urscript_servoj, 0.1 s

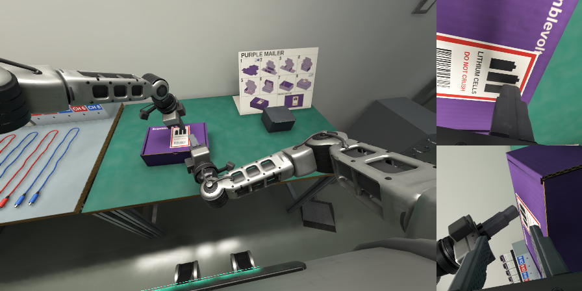R joints 57 19 -106 108 -31 -82 15, 462 24 127, 96 24 -17, -18 1 -98, 47. L joints 93 16 -117 65 103 -50 -44, 587 66 102, 22 -19 -96, 98 1 22, 0. Torso joints 429. Base. Head -9 50. Camera 116 -12 518, 64 -10 -77, -15 -99 0
servoj([0.9907, 0.3352, -1.8557, 1.8853, -0.5436, -1.4372, 0.2586]) # right
rq_move(146) # right
servoj([1.6214, 0.2732, -2.0487, 1.1390, 1.7963, -0.8802, -0.7626]) # left
rq_move(255) # left
set_torso([0.429])
set_base([0.000, 0.000, 0.0000])
set_head([-0.1552, 0.8711])

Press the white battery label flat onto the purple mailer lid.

servoj([1.0209, 0.4573, -1.8581, 2.0059, -0.5422, -1.4356, 0.2531]) # right
rq_move(109) # right
servoj([1.6342, 0.3038, -2.0721, 1.2362, 1.7509, -0.8492, -0.6853]) # left
set_base([0.000, 0.000, 0.0001])
